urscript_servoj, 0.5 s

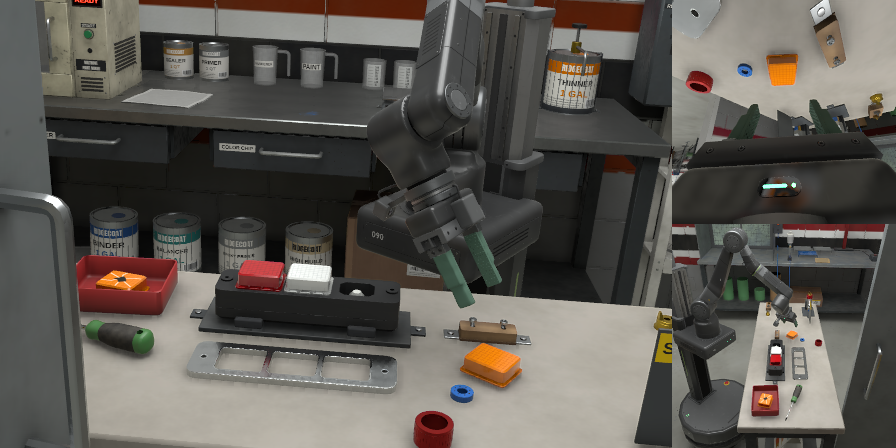R joints -27 37 91 46 47 83, 469 289 117, -3 57 -82, -100 -6 0, 72. Torso joints 527. Base. Camera 1318 695 546, -75 -56 -36, -62 79 5
servoj([-0.4704, 0.6503, 1.5872, 0.8086, 0.8125, 1.4401])
rq_move(88)
set_torso([0.527])
set_base([0.000, 0.000, 0.0000])

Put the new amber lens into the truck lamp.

servoj([-0.4927, 0.6842, 1.6141, 0.8645, 0.7188, 1.4431])
